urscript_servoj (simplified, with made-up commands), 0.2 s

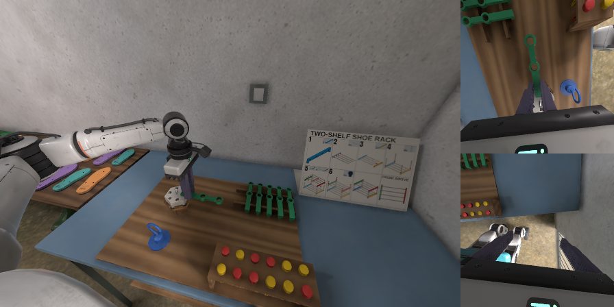R joints 125 73 -88 122 -61 113 -125, 310 -320 320, 0 0 -100, 0 -100 0, 128. L joints 82 67 -80 108 88 -94 -36, 427 339 132, 0 0 -100, -97 -23 1, 17. Torso joints 363. Base. Camera 150 39 552, 75 37 -55, 44 -90 0
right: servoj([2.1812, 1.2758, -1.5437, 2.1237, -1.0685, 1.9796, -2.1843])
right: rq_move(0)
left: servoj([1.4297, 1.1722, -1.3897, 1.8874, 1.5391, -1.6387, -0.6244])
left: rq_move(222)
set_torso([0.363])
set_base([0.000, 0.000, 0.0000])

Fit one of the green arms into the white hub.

left: servoj([1.4246, 1.1704, -1.3918, 1.8880, 1.5349, -1.6321, -0.6221])
left: rq_move(255)
set_base([0.000, 0.000, 0.0001])
